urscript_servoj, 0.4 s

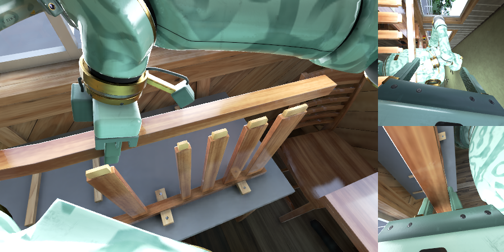R joints 105 -12 -82 97 -100 89 -43, 232 192 1149, -21 29 -93, -80 -59 -1, 34. L joints 90 65 -82 78 -41 128 127, 409 291 1288, -43 -90 11, -15 19 97, 100. Torso joints 380. Base. Head 17 53. Camera 123 22 1409, 57 18 -80, 29 -96 0
servoj([1.8328, -0.2103, -1.4330, 1.6930, -1.7456, 1.5456, -0.7491]) # right
rq_move(176) # right
servoj([1.5767, 1.1331, -1.4295, 1.3570, -0.7238, 2.2358, 2.2106]) # left
rq_move(23) # left
set_torso([0.380])
set_base([0.000, 0.000, 0.0000])
set_head([0.2981, 0.9263])

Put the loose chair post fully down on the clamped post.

servoj([1.8260, -0.2021, -1.4335, 1.7225, -1.7499, 1.5384, -0.7288]) # right
rq_move(255) # right
servoj([1.5768, 1.1336, -1.4296, 1.3581, -0.7230, 2.2344, 2.2113]) # left
set_base([0.000, 0.000, -0.0001])
